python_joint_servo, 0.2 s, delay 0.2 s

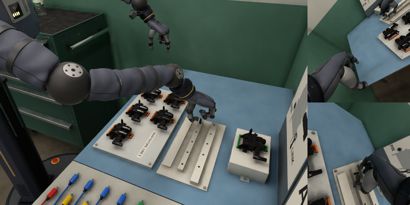R joints 59 17 -77 57 30 -47 39, 701 -121 19, 7 -16 -98, 97 23 4, 8, tips 17 30 107, 18 64 108, 6 43 74, -10 40 66, -22 39 60. L joints 86 63 -110 98 70 -31 22, 567 298 122, 1 0 -100, -91 42 -1, 45, tips 15 -6 124, 15 -87 125, 6 -44 74, -10 -40 66, -22 -39 60. Torso joints 769. Base. Camera 533 -740 552, 0 81 -59, 100 -1 -2
right.servo_j([1.022, 0.303, -1.347, 0.990, 0.532, -0.828, 0.685])
right.gripper.move(0.008)
right.move_thumb(0.017, 0.030, 0.107)
right.move_index(0.018, 0.064, 0.108)
right.move_middle(0.006, 0.043, 0.074)
right.move_ring(-0.010, 0.040, 0.066)
right.move_little(-0.022, 0.039, 0.060)
left.servo_j([1.497, 1.097, -1.914, 1.714, 1.222, -0.543, 0.384])
left.gripper.move(0.045)
left.move_thumb(0.015, -0.006, 0.124)
left.move_index(0.015, -0.087, 0.125)
left.move_middle(0.006, -0.044, 0.074)
left.move_ring(-0.010, -0.040, 0.066)
left.move_little(-0.022, -0.039, 0.060)
torso.move(0.769)
base.move(0.000, 0.000, 0.000)

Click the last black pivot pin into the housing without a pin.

right.servo_j([1.013, 0.292, -1.348, 0.967, 0.523, -0.811, 0.688])
right.gripper.move(0.009)
right.move_index(0.017, 0.064, 0.108)
right.move_little(-0.021, 0.039, 0.060)
left.move_index(0.015, -0.087, 0.126)
left.move_ring(-0.010, -0.041, 0.065)
left.move_little(-0.021, -0.039, 0.060)
